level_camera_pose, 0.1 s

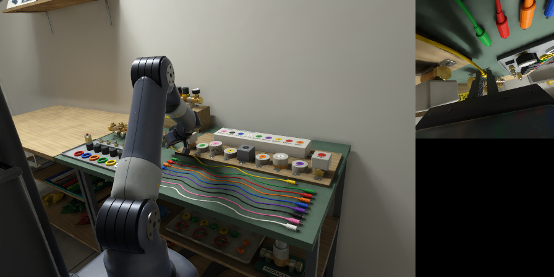R -205 451 1095, -52 63 58, -74 1 -67, 12. Base. Camera 1362, -3 37 93, 100 8 0
R449613524448563558426501433012 B500500500

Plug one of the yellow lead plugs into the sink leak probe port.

R455606520449573545434500425000
